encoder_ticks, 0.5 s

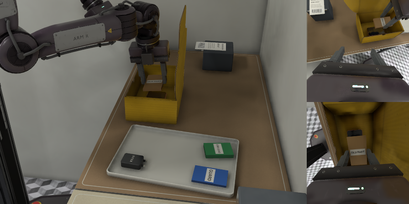R joints 1 0 -32 93 -9 -85 -36, 424 3 93, 13 8 -99, 96 -25 11, 55. L joints -44 -4 24 129 -56 -34 8, 322 213 158, 58 -33 -74, -50 -87 0, 83. Torso joints 945. Base. Camera 336 -977 593, 7 86 -51, 100 -9 -1
2064,2048,1687,3102,1950,1084,1642,55,1550,2007,2327,3512,1413,1655,2138,83,945,0,0,2048

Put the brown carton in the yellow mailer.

2086,1990,1758,2944,1919,1144,1600,52,1550,2007,2327,3512,1412,1656,2138,83,945,0,0,2048
